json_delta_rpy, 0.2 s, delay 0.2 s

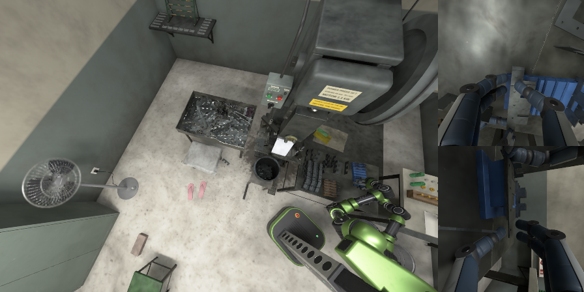R 702 34 749, 56 79 -27, 15 22 96, 16, tips 0 -17 145, 12 16 146, -12 16 147. L 623 128 761, 0 0 -100, 77 64 0, 11, tips 0 14 145, 12 -13 147, -12 -13 147. Base. Camera -281 757 2167, 15 31 -94, 76 -64 -9

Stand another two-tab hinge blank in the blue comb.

{"left": {"position": {"x": -2.9, "y": 4.2, "z": 15.0}, "grip": 0.09}}
